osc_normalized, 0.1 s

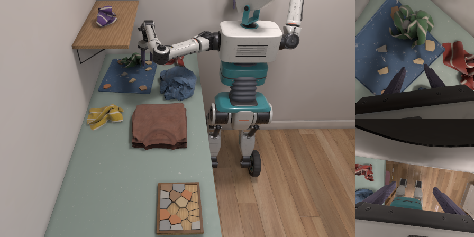R 369 -30 374, 0 0 -100, 0 -100 0, 128. L 181 603 85, 9 10 -99, 74 -67 0, 64. Base. Camera -1472 419 1060, 74 -1 -67, -1 -100 0

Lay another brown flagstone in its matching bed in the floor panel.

[0.000, 0.000, 0.000, 0.000, 0.000, 0.000, -1.00, 0.094, 0.117, -0.061, -0.003, -0.002, -0.007, 0.01, 0.000, 0.000, 0.000]
